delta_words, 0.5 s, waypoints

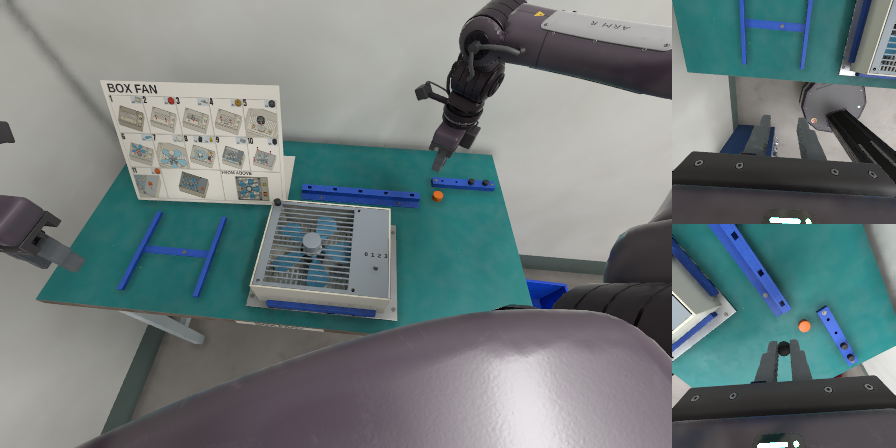R 240 486 473, 0 100 0, 58 -1 81, 14. L -377 354 165, -1 100 0, 99 1 -11, 33. Base. Camera 651, 0 85 53, 100 0 0

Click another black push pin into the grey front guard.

R left 167 near 110 tipaway 0 close 14 L left 1 B500500500
